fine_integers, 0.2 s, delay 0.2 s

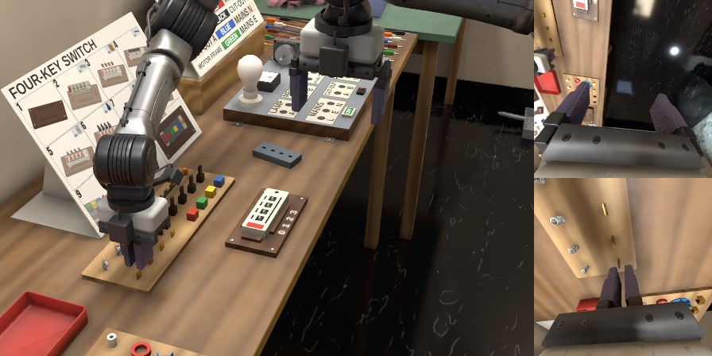R 540 -328 860, -1 0 -100, 0 100 0, 9. L 477 -39 1141, 0 0 -100, 0 100 0, 94. Base. Camera 1263 150 1528, -80 -29 -53, -35 94 0
54019,-32842,86009,12,-31357,-23,950,47705,-3926,114129,-10,31411,13,9400,0,0,0

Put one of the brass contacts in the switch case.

55113,-33449,85597,3,-31382,36,975,47679,-3916,114123,-9,31420,7,9400,-9,1,1
